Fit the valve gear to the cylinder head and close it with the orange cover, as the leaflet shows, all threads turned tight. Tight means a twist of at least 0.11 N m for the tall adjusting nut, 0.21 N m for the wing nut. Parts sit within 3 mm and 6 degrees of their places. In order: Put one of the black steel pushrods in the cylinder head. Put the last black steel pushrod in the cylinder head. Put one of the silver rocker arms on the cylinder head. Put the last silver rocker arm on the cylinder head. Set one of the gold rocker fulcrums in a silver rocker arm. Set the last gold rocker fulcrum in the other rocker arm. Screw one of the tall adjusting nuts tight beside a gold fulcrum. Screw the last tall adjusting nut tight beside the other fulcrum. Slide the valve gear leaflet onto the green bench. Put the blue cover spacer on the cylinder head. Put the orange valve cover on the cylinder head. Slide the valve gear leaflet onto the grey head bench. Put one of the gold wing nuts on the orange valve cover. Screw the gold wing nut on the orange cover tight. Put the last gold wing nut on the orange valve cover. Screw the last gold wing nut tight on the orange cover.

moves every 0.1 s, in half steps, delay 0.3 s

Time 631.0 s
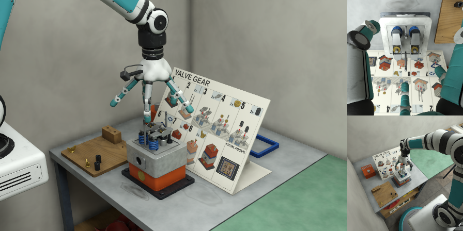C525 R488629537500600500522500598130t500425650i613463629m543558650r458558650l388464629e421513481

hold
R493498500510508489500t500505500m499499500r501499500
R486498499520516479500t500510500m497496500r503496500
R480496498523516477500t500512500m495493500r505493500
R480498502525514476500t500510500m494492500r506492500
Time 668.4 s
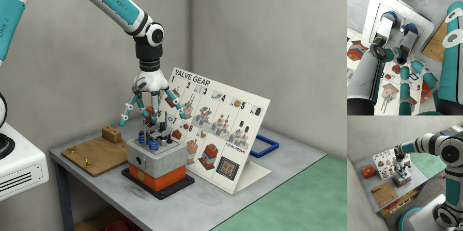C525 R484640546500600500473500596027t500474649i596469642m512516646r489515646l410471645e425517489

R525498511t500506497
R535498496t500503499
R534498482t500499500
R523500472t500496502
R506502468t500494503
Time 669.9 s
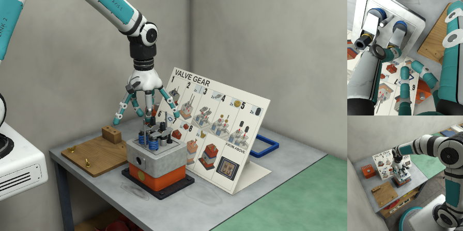C525 R480641549500600500474500596026t500476648i596469642m512516646r489515646l410471645e424517491

R523500472t500496502
R508500470t500494503
R487500475t500493503
R477500481t500493503
R481500484
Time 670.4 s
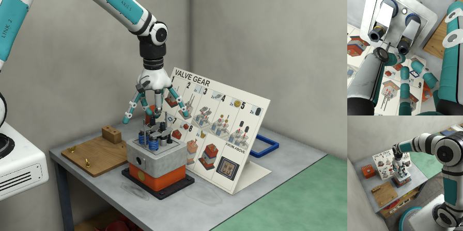C525 R487641550500600500474500596018t500487644i596469642m512516646r489515646l410471645e428519491

R493498488
hold
Rt500502499i502499499r499501500l497499499
Ri509497494l487496492
Rt500502499
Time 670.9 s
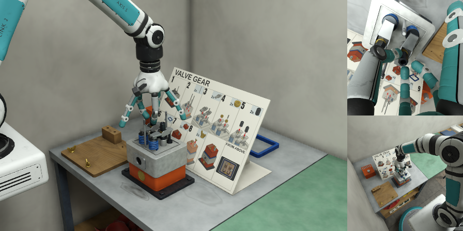C525 R485641545500600500473500596024t500478648i596469642m512516646r489515646l410471645e426517488

R496498500i505498496
R480498510t500502499i504499497l495498496
R470500520i504499497
R475498529t500504498i504499497
R491498528t500506498
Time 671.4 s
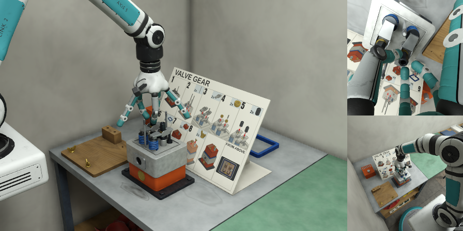C525 R485641545500600500473500596025t500479647i603466638m512516646r488516646l399468638e426517488

R511498522t500506498
R525500511
R535500496
R533500480
R522500470t500495502
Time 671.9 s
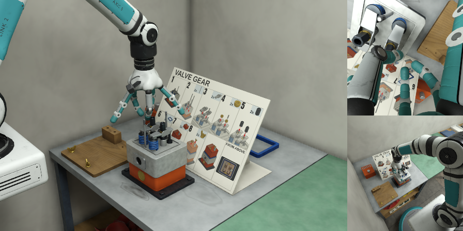C525 R481641551500600500474500596022t500483646i606466635m512516646r488516646l397467637e425518491

R506500468t500493503
R487500475t500492503
R472500484t500494503
R463500497t500496501
R465498512t500501500
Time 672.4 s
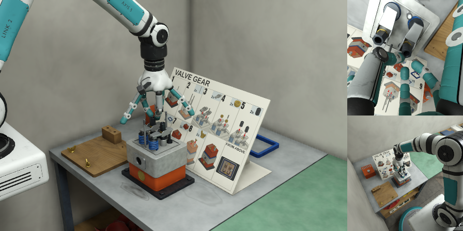C525 R488641548500600500473500596021t500484645i607466635m512516646r488516646l397467636e428519490

R475500524t500504498
R490500527t500506498
R511498522t500507497
R525498511t500506498
R537498496t500503499
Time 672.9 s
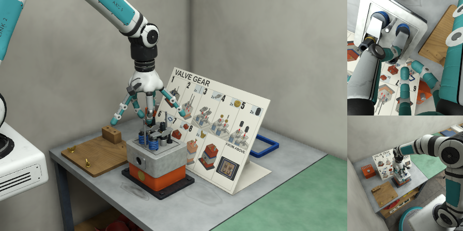C525 R480642548500600500473500596028t500474649i607466635m512516646r488516646l397466636e424517490

R535500481
R523500472t500495502
R505500469t500494503
R486500473t500493503
R475498485t500495502
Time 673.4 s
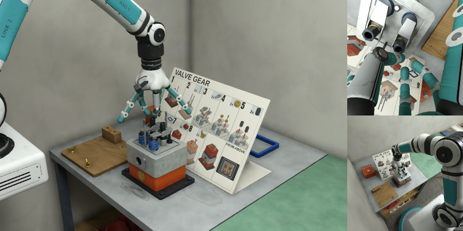C525 R487641551500600500473500596020t500486644i607466635m512516646r488516646l397466636e428519492

R464500498
R461500512
R474498523t500505499
R493498527t500507498
R512498521t500507497
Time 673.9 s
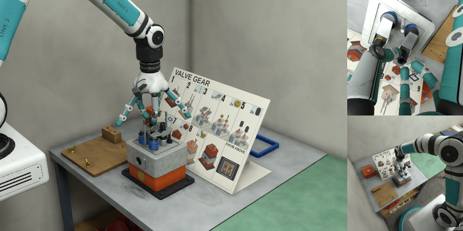C525 R484642546500600500473500596027t500475648i607466635m512516646r488516646l396466636e426517489

R528498511t500506497
R537498496
R534500482t500498501
R520500472t500495503
R506500468t500494503
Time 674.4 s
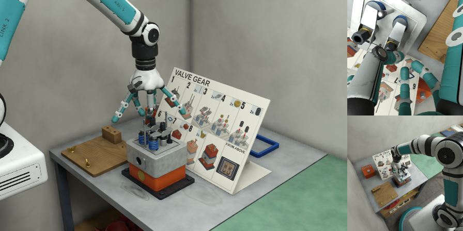C525 R482641552500600500474500596021t500484645i607466635m512516646r488516646l396466636e426519492

R497500472t500493504
R490500476500494493500t500494503
R485500479499478475500t500498501
R482500485499468463500t500500499i503499498l496499497
R486498492499478475500i504499496l494498496
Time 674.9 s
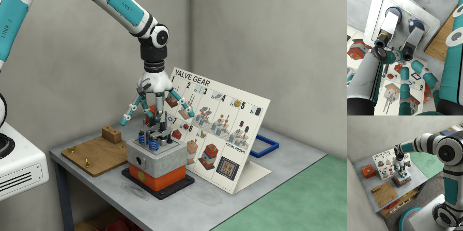C525 R488642546500600500473500596023t500481646i607466635m512516646r488516646l396466636e428518490

Rt500501499l494498495
Rl494498495
Ri507497494
R501498497t500502500i506498494m498499500r502499500
R501498497502502499500t500505500m497497500r503496500
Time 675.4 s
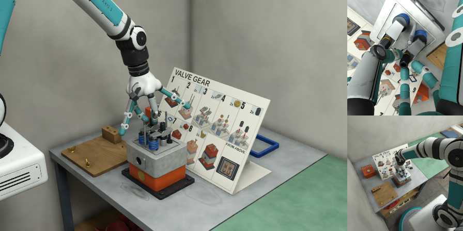C525 R485642543519598501458507590024t500479646i607465634m512516646r488516646l390465632e420514486

R501498497503504501500l497499497
R500498496503508501500t500505500m497496500r503496500
R500498496504522500500t500505500m497496500r503496500
R499498498510554501500t500505500m500499500r500499500
R499498498515580502500t500506496i504499497m496495496r504494496l498499498
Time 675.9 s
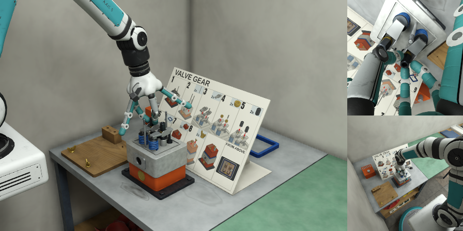C525 R485642544519598501459507591018t500483646i609465633m510514647r490513647l390464632e420514486

R501500497517588501500t500516489i501499499m490488490r510486489l501500500
R501498497517590501500t500524481i498501502m484481484r514480484l504501503
R499498498517590501500t500525482i493502505r513481485l506502505
R497496499519590500500i494502505r511481486l505502504
R497496499519590500500i494502505m484482485l503501502
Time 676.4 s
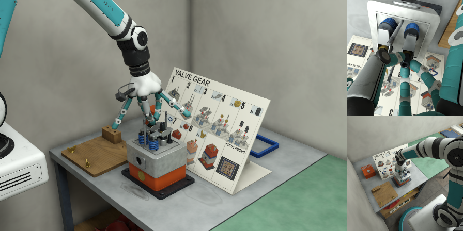C525 R485642544519598501504498600014t500486647i610465632m510512647r491512647l390464632e420514486

R496496500519592500500i494502504m483482484r508480486l502501501
R497496502519592500500i494502504m481482484
R498496504516580500500m479483483r505478486
R502496499510544501500t501523484i495501503m481486485r505476485l497499498
R502496496504514500500t501520486i495502503m483489488r504476486
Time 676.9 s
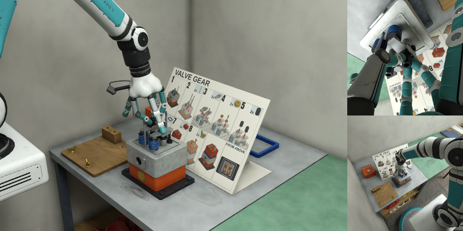C525 R485642543519598501583484553012t500488645i603467638m513510646r498513645l402468641e420514486

Rt501522484m482488486r504474484
Rt501523484i497501502
R502496496500494500500t501515490m489491492r505483490l498499499
R502496496496478500500t500504498i501499499m497498498r501496498l501500500
R502494496493464500500t500499500m500501500r500501500
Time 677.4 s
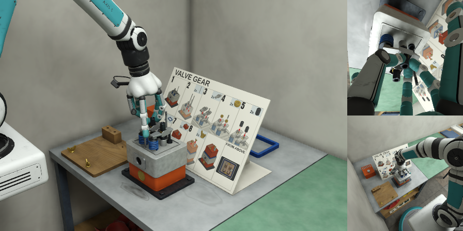C525 R485642544519598501597481518010t500488645i595469643m510507645r497514646l403469642e420514486

R501494497495462499500m500501500
R500494496495468499500t500500499m500501500r499501500
R501494495495476499500t500500499r499501500l499500500
R501494497495472499500t500497499i502500499m502503499r497503500l498500499
R501496497490444499500m502503499l499500500
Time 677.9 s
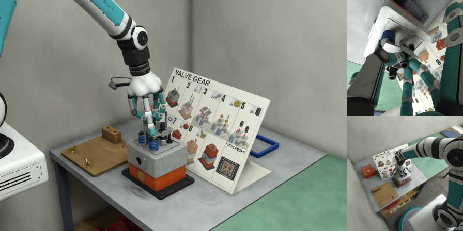C525 R485642544519598501590482539014t500485646i595469643m511509646r497515646l404469642e420514486

R501498497486416499500m502503499
R501498497481404500500m501501500r498503501
R499500498480402498500t500500501i507498496m499502501r497501501l493497495
R498502497483404499500t500499501i511496492m499503501r496499500l491497493
R498504497484416500500t500498501i511496492m498503501r496498500l493497495
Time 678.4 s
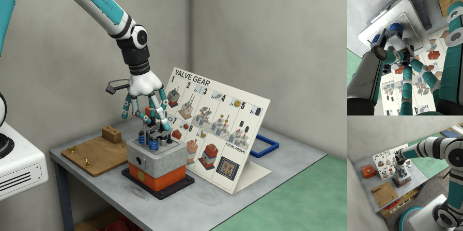C525 R485641544519598501569486571019t500483645i596469642m513511645r495517646l404469642e420514486

R501502497490452499500t500498501i505498495r497498500l490497492
Ri505498496
Ri505498496m500501500l493498493
Ri506498495l496499496
Rt500502500m499499500r501498500l497499497
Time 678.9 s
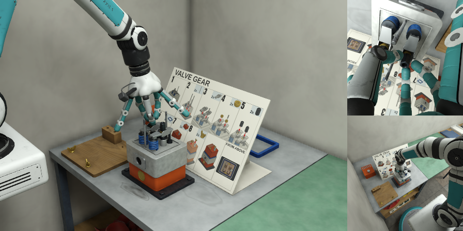C525 R485642544519598501491501600023t500481646i606465635m512515646r490517646l395466637e420514486

R500498496500502500500t500505500m497497500r502496500
R500498496503506501500
R499498498503510501500t500505500m497497500r503496500
R499498498504522500500t500505500m497496500r503496500
R499498498510552501500t500500499r500499500
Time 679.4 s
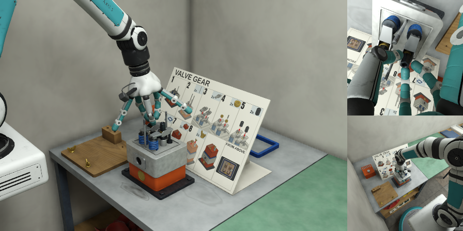C525 R485642544519598501491501600021t500482647i612463630m511515646r489515647l388464629e420514486

R501498497515578502500t500503499m499499500r501498499
R501500497517588501500t500513492i498501502m493492494r507489493l503501503
R500500496519590500500t500523486i495502504m488486488r512482487l506502505
R501498497519592500500t500527480i493502506m484481482r515479483
R499498498517592501500t500526481i494502505m485481483r512480484l506502505
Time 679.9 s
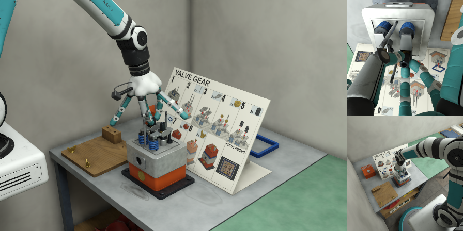C525 R485642544519598501529493595015t500484647i613463629m510511647r491513648l387464629e420514486

R498498501517590501500i494502505m482482483r509479485l506502505
R499496503516578500500t500525482i494502505m480483483r506477485l506502505
R501496497509546499500t500524484i494502504m482485485r506475485l506502504
R502496496504514500500i494502504r505474484l506502504
Rt501523484m481487485l507502504
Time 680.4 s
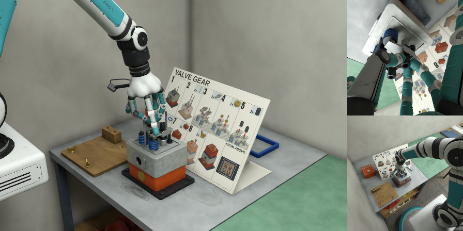C525 R485642544519598501591483538010t500488645i606466635m511508645r497514646l394466635e420514487

Rt501524483i494502503l507502504
R501498497500500500500t501524483i495502503m480488485r503473483l506502504
Rt501524483i495502503r503472483l505502503
Rt502523483i495502503l504501502
Rt502523483i496501502m480488485r502471483l501500500
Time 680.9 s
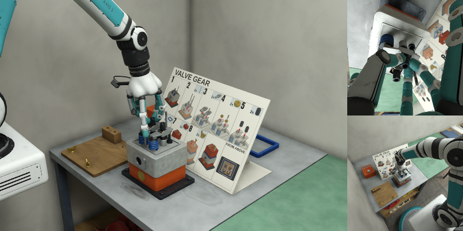C525 R485642544519598501597482518010t500488645i598468641m511507645r498514646l404469642e420514486

R500498496500496500500t501518488i498500501m488489490r505478487
R501496495499482498500t500506497i501499499m494497497r501492497
R501496495495466499500t500499500i503499499m501500500r500501500l499500500
R502494496493462497500m500501500
R502494496495466499500t500500499r500501499
